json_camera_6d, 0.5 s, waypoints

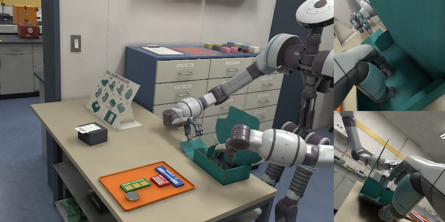R 154 145 1707, 36 79 -49, 34 -60 -72, 81, tips 21 7 153, 30 108 155, 5 109 154. L 261 276 1498, -9 94 33, 38 34 -86, 30, tips 23 -33 153, 30 -82 154, 5 -83 154. Base. Camera 759, 9 -94 -33
{"right": {"position": [0.154, 0.145, 1.707], "rotation": [0.867, -0.093, 0.490, 0.343, -0.602, -0.721], "gripper": 0.081, "thumb": [0.021, 0.007, 0.153], "index": [0.030, 0.108, 0.155], "middle": [0.005, 0.109, 0.154]}, "left": {"position": [0.261, 0.276, 1.498], "rotation": [0.920, -0.049, 0.389, 0.381, 0.342, -0.859], "gripper": 0.030, "thumb": [0.023, -0.033, 0.153], "index": [0.030, -0.082, 0.154], "middle": [0.005, -0.083, 0.154]}, "base": [0.000, 0.000, 0.000]}

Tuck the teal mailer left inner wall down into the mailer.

{"right": {"position": [0.153, 0.144, 1.705], "rotation": [0.867, -0.097, 0.489, 0.341, -0.599, -0.724], "gripper": 0.080, "thumb": [0.021, 0.008, 0.153], "index": [0.030, 0.108, 0.154], "middle": [0.005, 0.109, 0.154]}, "left": {"position": [0.260, 0.288, 1.503], "rotation": [0.920, -0.050, 0.388, 0.381, 0.339, -0.860], "gripper": 0.030, "thumb": [0.021, -0.033, 0.153], "index": [0.030, -0.084, 0.155], "middle": [0.006, -0.084, 0.154]}, "base": [0.000, 0.000, 0.000]}
